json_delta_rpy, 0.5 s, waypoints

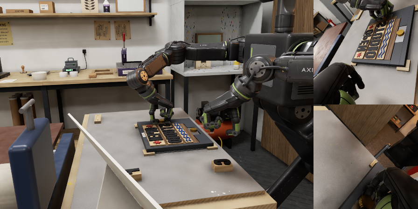R 452 -115 29, 0 0 -100, -97 -24 0, 10, tips 17 29 107, 18 64 108, 6 45 63, -10 43 56, -22 41 51. L 358 241 106, 0 0 -100, -71 71 0, 21, tips 16 -22 107, 17 -71 108, 6 -44 74, -10 -40 66, -21 -39 59. Base. Camera 657 906 386, -17 -95 -26, -98 18 -2

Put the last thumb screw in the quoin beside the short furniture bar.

{"right": {"position": {"x": 1.8, "y": -0.9, "z": 0.0}, "rotation": {"roll": 0.3, "pitch": 0.0, "yaw": -61.9}, "grip": 0.00, "thumb": {"thumb_x": 1.0, "thumb_y": 8.3, "thumb_z": -3.6}, "index": {"index_x": 1.9, "index_y": -11.1, "index_z": -5.0}, "middle": {"middle_x": 0.0, "middle_y": -0.5, "middle_z": 0.4}, "ring": {"ring_x": -0.2, "ring_y": 0.3, "ring_z": -0.2}, "little": {"little_x": 0.4, "little_y": 0.0, "little_z": 0.0}}, "left": {"position": {"x": 0.1, "y": -0.3, "z": 0.1}, "thumb": {"thumb_x": -0.1, "thumb_y": 0.1, "thumb_z": 0.0}, "middle": {"middle_x": 0.0, "middle_y": -0.2, "middle_z": -0.7}, "ring": {"ring_x": 0.0, "ring_y": 0.0, "ring_z": -0.7}, "little": {"little_x": 0.4, "little_y": 0.0, "little_z": 0.0}}}
